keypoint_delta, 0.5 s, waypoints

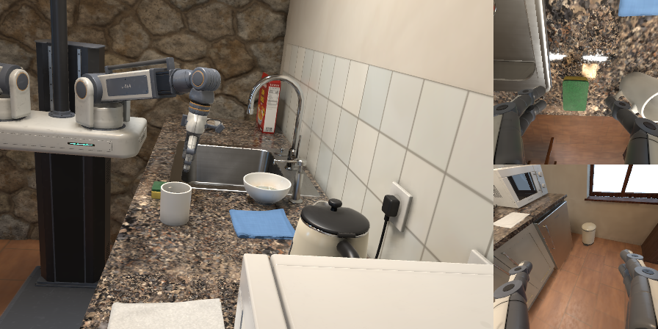R -762 335 785, 43 50 -75, -87 3 -48, 126, tips 0 -75 146, 12 74 147, -12 74 147. L -131 394 1156, -13 99 -2, 8 -1 -100, 89, tips 0 54 146, 12 -53 147, -12 -53 147. Camera 511, 4 32 95, 99 -11 0

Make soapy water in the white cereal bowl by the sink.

R500500500500500500500500500 L463529496492499496491499504t500500500i500500500m500500500
